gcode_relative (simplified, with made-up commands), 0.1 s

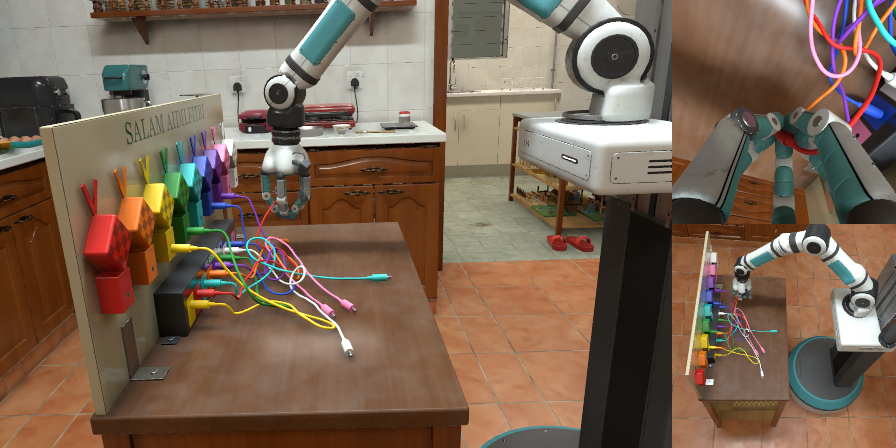R 632 -170 895, 5 -3 -100, 88 -46 5, 6, tips 0 -12 146, 9 -4 145, 5 9 145, -7 9 147, -16 -5 145. Base. Camera 515 908 1184, 1 -96 -28, -100 0 -4

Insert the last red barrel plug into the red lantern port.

G91 G1 X-2.8 Y10.0 Z23.2 A-0.9 B-4.0 C5.5 S40.6
